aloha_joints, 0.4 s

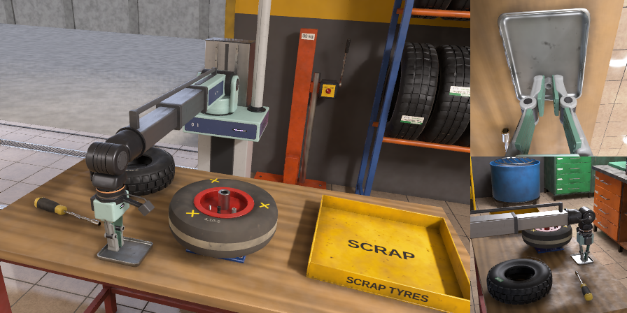R joints 0 90 221 220 0 -90 -89, 951 0 25, 0 0 -100, 100 -2 0, 9. Torso joints 566. Base. Camera 1614 427 586, -90 -19 -39, -23 97 5
[0.001, 1.567, 0.221, 0.220, 0.003, -1.568, -1.553, 0.09, 0.566, 0.000, 0.000, 0.000]

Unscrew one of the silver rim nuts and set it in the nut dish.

[0.000, 1.567, 0.221, 0.220, 0.003, -1.568, -1.552, 0.25, 0.566, 0.000, 0.000, 0.000]
